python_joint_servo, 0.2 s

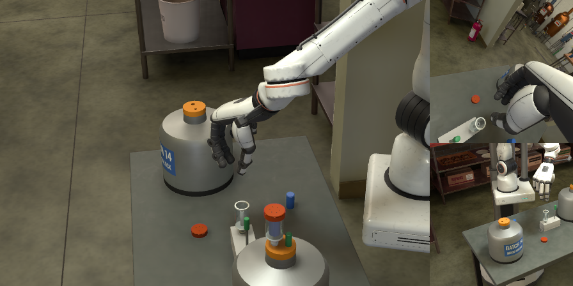R joints -39 -6 124 -63 69 77, 485 180 1032, 2 -2 -100, 82 -57 2, 28, tips 21 42 177, 34 91 178, 8 91 178, -14 57 94, -30 56 85. Torso joints 501. Base. Camera 187 1495 1946, 21 -82 -54, -97 -22 -4
arm.servo_j([-0.680, -0.106, 2.163, -1.102, 1.199, 1.348])
arm.gripper.move(0.028)
arm.move_thumb(0.021, 0.042, 0.177)
arm.move_index(0.034, 0.091, 0.178)
arm.move_middle(0.008, 0.091, 0.178)
arm.move_ring(-0.014, 0.057, 0.094)
arm.move_little(-0.030, 0.056, 0.085)
torso.move(0.501)
base.move(0.000, 0.000, 0.000)

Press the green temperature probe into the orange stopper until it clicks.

arm.servo_j([-0.802, -0.042, 2.126, -1.103, 1.302, 1.451])
arm.move_thumb(0.021, 0.042, 0.176)
arm.move_little(-0.030, 0.056, 0.084)
